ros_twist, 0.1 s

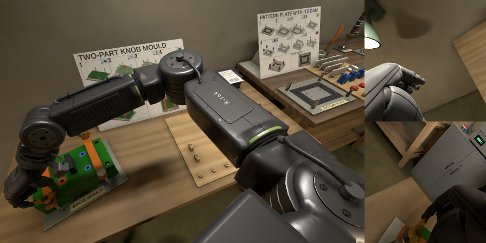R 448 120 114, 0 1 -100, 2 100 1, 25, tips 14 12 104, 13 62 105, 5 38 54, -8 36 49, -18 34 44. L 476 344 345, 0 0 -100, -100 0 0, 81, tips 13 10 103, 18 -89 104, 3 -90 105, -11 -90 102, -24 -88 86. Base. Head -38 46. Camera 117 -48 537, 55 -43 -72, -62 -78 0

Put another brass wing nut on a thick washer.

right_twist: {linear: {x: -0.002, y: 0.004, z: -0.011}, angular: {x: 0.00, y: 0.01, z: -0.31}}
right_gripper: {position: 0.010}
right_thumb: {thumb_x: 0.000, thumb_y: 0.000, thumb_z: 0.000}
right_index: {index_x: 0.000, index_y: 0.000, index_z: 0.000}
right_middle: {middle_x: 0.000, middle_y: 0.000, middle_z: 0.000}
right_ring: {ring_x: 0.000, ring_y: 0.000, ring_z: 0.000}
right_little: {little_x: 0.000, little_y: 0.000, little_z: 0.000}
left_twist: {linear: {x: 0.000, y: 0.000, z: 0.000}, angular: {x: 0.00, y: 0.00, z: 0.00}}
left_gripper: {position: 0.081}
left_thumb: {thumb_x: 0.000, thumb_y: 0.000, thumb_z: 0.000}
left_index: {index_x: 0.000, index_y: 0.000, index_z: 0.000}
left_middle: {middle_x: 0.000, middle_y: 0.000, middle_z: 0.000}
left_ring: {ring_x: 0.000, ring_y: 0.000, ring_z: 0.000}
left_little: {little_x: 0.000, little_y: 0.000, little_z: 0.000}
cmd_vel: {linear: {x: 0.000, y: 0.000}, angular: {z: 0.00}}
head: {pan: 0.00, tilt: 0.00}
